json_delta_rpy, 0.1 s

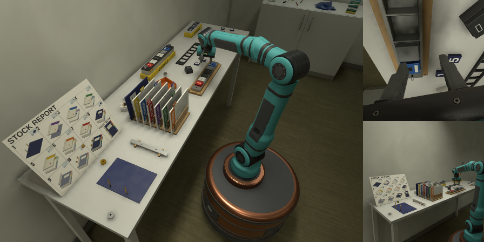R 452 -408 90, 5 -39 -92, 99 10 1, 51. Camera 184 938 873, 22 -68 -70, -95 -31 1

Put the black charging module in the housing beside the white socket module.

{"arm": {"position": {"x": 15.3, "y": 9.9, "z": -0.7}, "rotation": {"roll": -0.4, "pitch": 0.0, "yaw": 7.1}}}
